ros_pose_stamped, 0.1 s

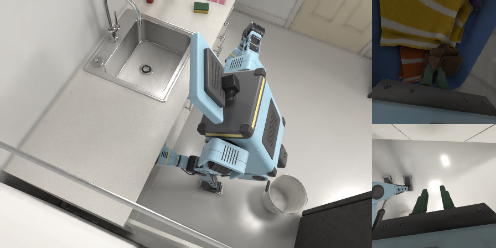R 171 -414 548, 2 1 -100, 17 -98 0, 30. L 598 225 587, 55 -4 -84, 83 -7 55, 8. Base. Camera 199 672 2173, 7 -43 -90, -95 -31 7
right_pose: {position: {x: 0.1711, y: -0.4142, z: 0.5480}, orientation: {x: -0.996, y: -0.087, z: -0.009, w: 0.002}}
right_gripper: {position: 0.0304}
left_pose: {position: {x: 0.5983, y: 0.2247, z: 0.5869}, orientation: {x: 0.705, y: 0.649, z: 0.195, w: 0.209}}
left_gripper: {position: 0.0078}
base: {forward: 0.0000, left: 0.0000, turn_left: 0.000}

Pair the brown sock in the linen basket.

left_pose: {position: {x: 0.5805, y: 0.2256, z: 0.5727}, orientation: {x: 0.716, y: 0.660, z: 0.154, w: 0.167}}
left_gripper: {position: 0.0046}
